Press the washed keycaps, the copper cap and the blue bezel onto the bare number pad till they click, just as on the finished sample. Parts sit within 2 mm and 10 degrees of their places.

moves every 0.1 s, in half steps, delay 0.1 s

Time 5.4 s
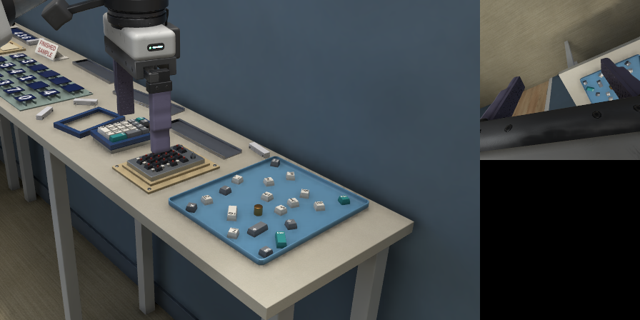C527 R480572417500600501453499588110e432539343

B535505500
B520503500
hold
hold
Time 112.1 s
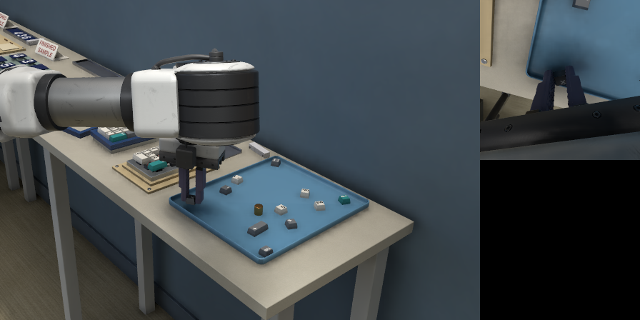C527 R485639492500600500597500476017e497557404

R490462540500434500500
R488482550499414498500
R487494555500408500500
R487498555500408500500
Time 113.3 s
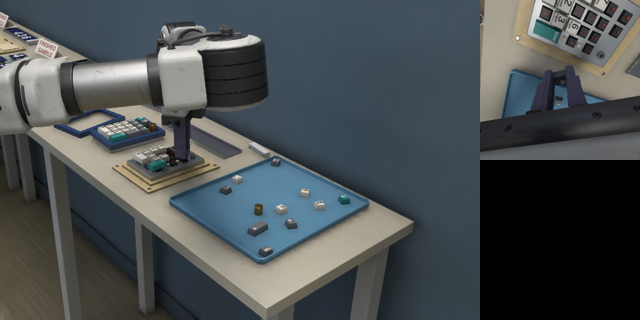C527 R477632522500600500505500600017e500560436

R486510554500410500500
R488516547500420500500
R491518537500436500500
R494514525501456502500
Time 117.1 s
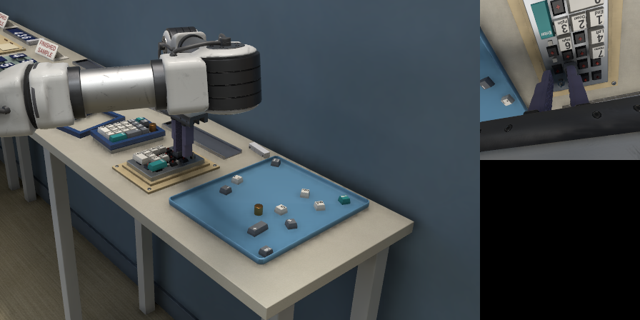C527 R476638532500600500434500575021e499566445

hold
R500496500
R503478498
R511466489500502500500
R526468472500506500500
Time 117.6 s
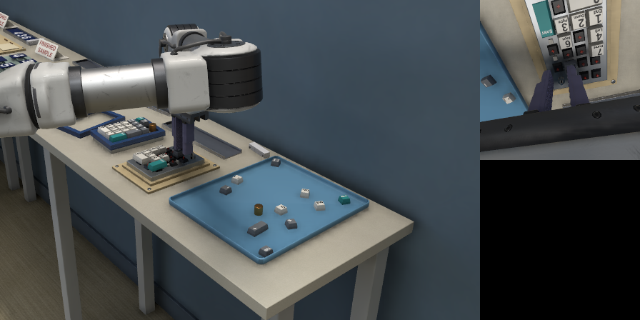C527 R477634531500600500434500575021e499564444

R553482444500512500500
R579496422500518500500
R592500409500520500500
R592500407500520500500
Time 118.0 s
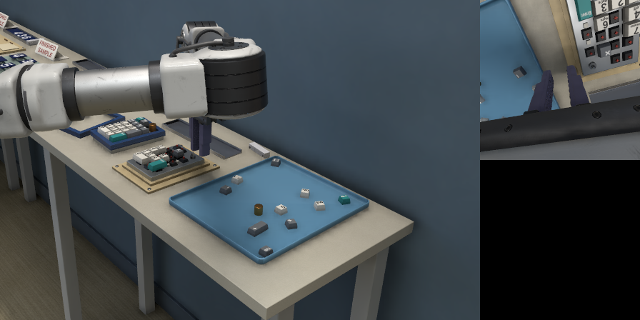C527 R491632517500600500443499582021e501562427

R592500407500522500500
R592502407500522500500
R592502407499520498500
R593504408497520500500
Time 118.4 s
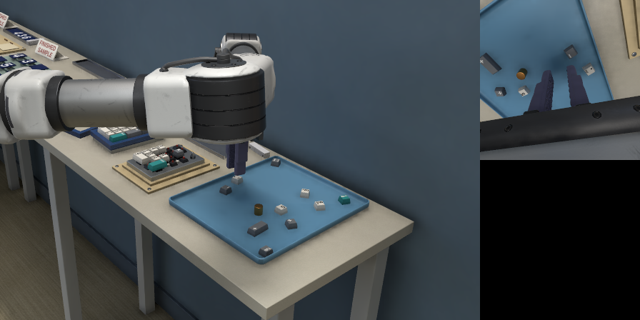C527 R509632498500600501455499589021e498562409

R590514411500520500500
R585528414500520500500
R571536428500516500500
R554534446500512500500
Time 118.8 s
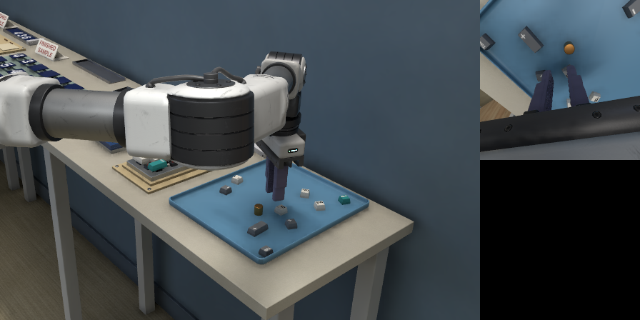C527 R526637481499600500467499594021e495564397

R533524467500508500500
R519514483
R508506494499502498500
hold
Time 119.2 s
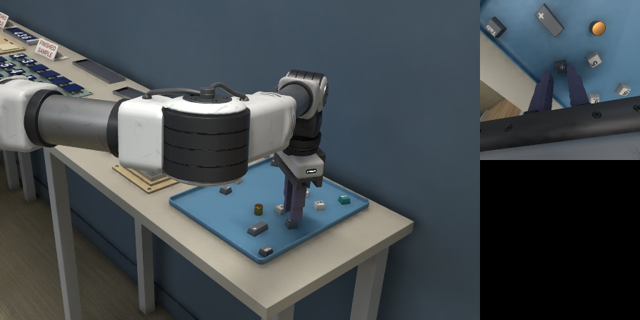C527 R531640476499600500471499596021e494566395

hold
hold
R500512503500502500500
R499524506
R499530506500502500500
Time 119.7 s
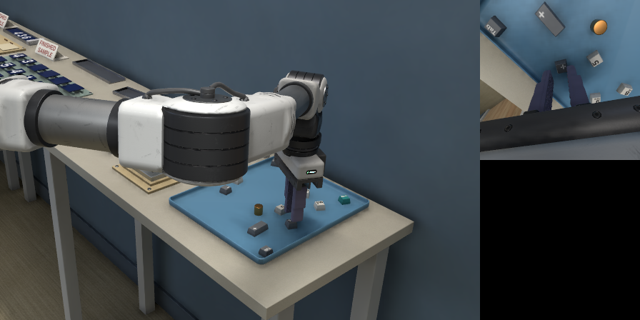C527 R531642477500600500472500596021e495567395

R500524503
R498516501
R500508500
hold
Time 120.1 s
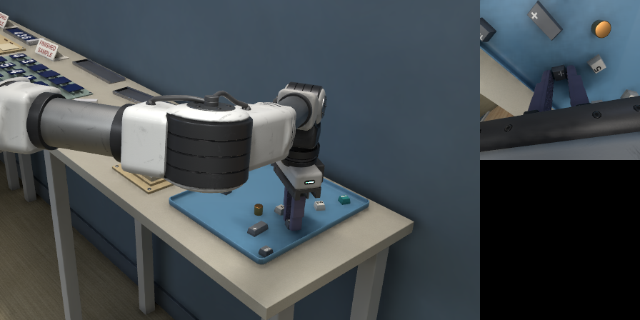C527 R531646477500600500472500596021e495569396

hold
hold
R500500500500500500493
hold
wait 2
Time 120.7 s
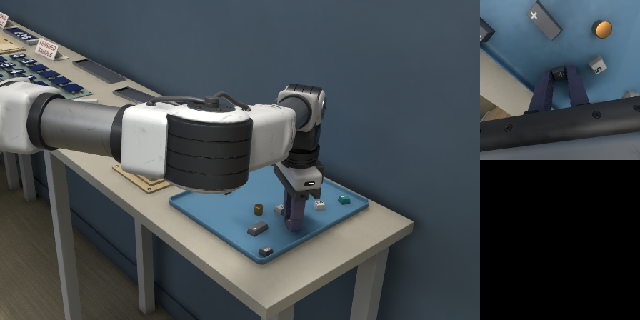C527 R531646477500600500472500596017e495569396

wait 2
R500488500500500500496
R500468500
R494448505500504500500
R482438516500510500500
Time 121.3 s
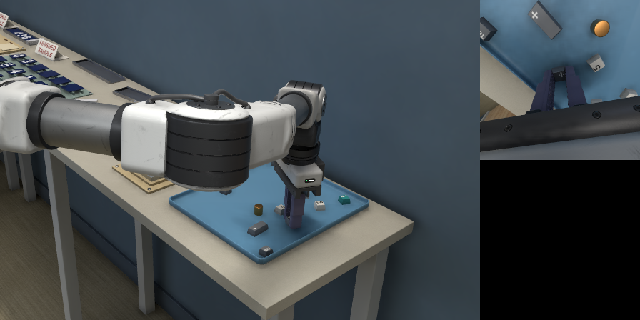C527 R531642477500600500472500596017e495566396

R461442538500520500500
R436462564500534500500
R419482582500544500500e516488551
R413494587500546500500e519498564
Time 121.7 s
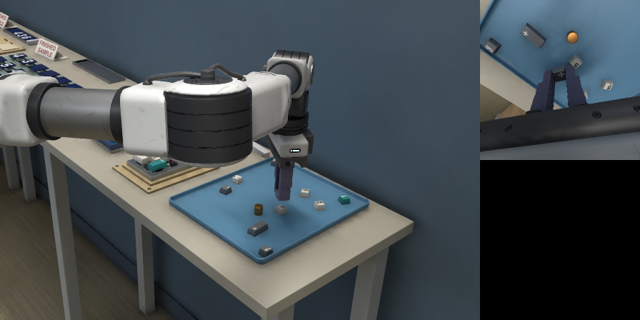C527 R522633487500600500490500599017e496561402

R413498587500546500500
R413502587500548500500
R414500589501548502500
R413500587501548502500
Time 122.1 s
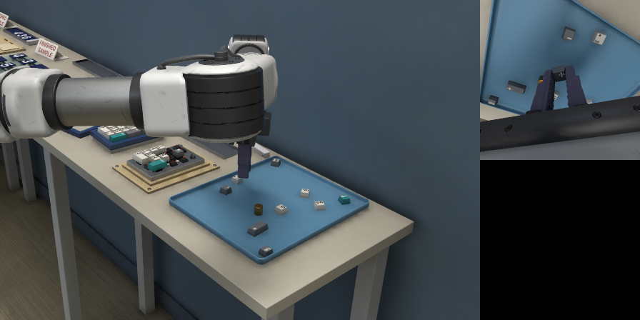C527 R504632504501600500522500598017e500560417

R413500587500548500500
R413502587500548500500
R416504587500546500500
R417510586500546500500
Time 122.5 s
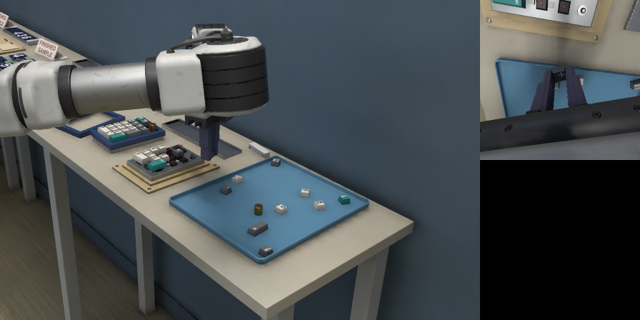C527 R487632522500600500552500585017e500560436

R426516574500542500500
R441518561502534499500
R460514540503522500500
R475510524503512500500
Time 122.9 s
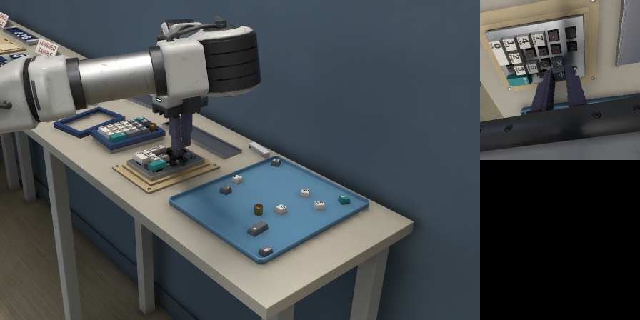C527 R473635536501600500573500568017e498561451

R490506510500506500500
R496502505500502500500
hold
hold
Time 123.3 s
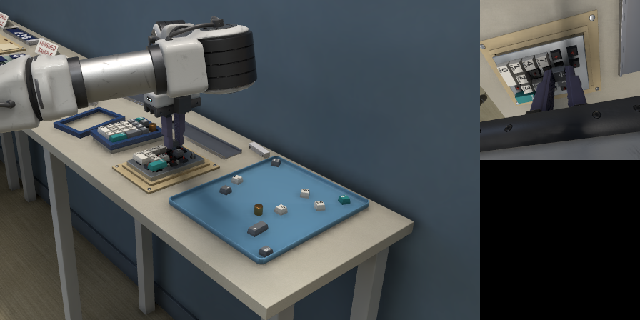C527 R471636539500600500575500566017e497562453

hold
R500504497
R499508496
R500512497
R500514500
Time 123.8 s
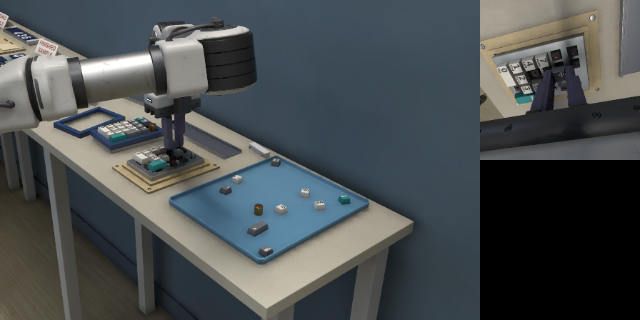C527 R471637538500600500575500566017e497562453

R500512500
R500508500
hold
hold
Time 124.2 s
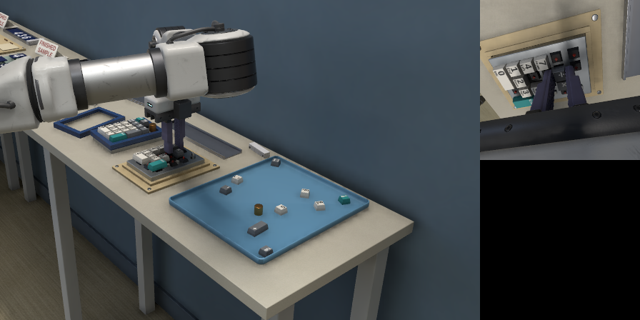C527 R471639538500600500575500566017e497563453

R500502500500500500510
R500502500500500500504
R500496500
R500484500
R494480495
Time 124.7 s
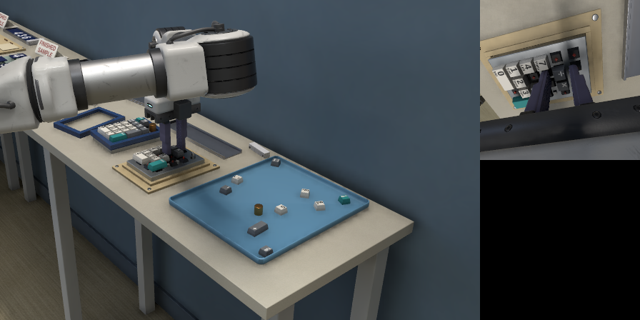C527 R471639538500600500575500566027e497562453

R483486488
R479500486
R487506490
R495512496
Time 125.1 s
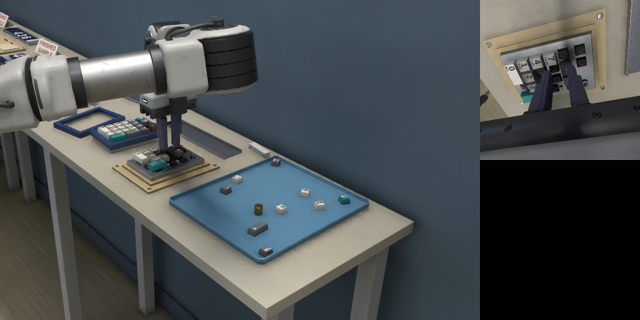C527 R468637536501600500575499566021e498561452

R499518498
R500520500
R500520500
hold
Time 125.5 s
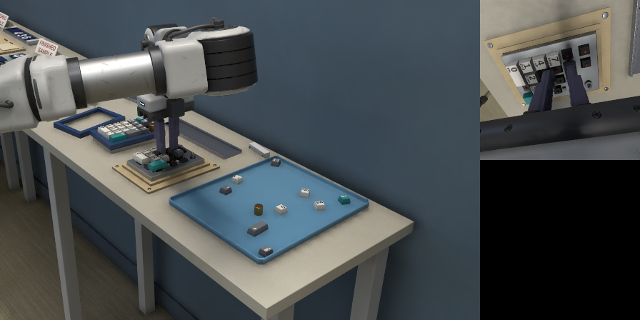C527 R468638536501600501575499566021e498562452

hold
R499498498
R500478497
R509468485
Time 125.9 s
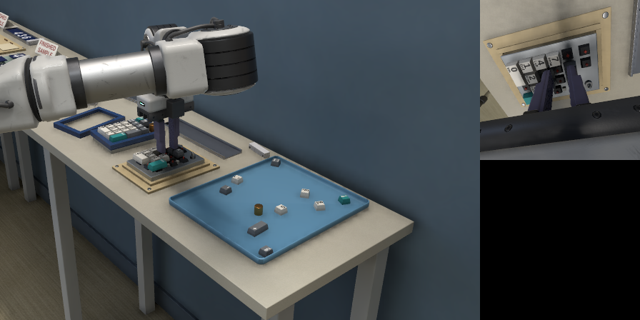C527 R468637536501600500575499566021e498561451

R522468466
R543484432498498501500e516496419
R561494403
R571500385
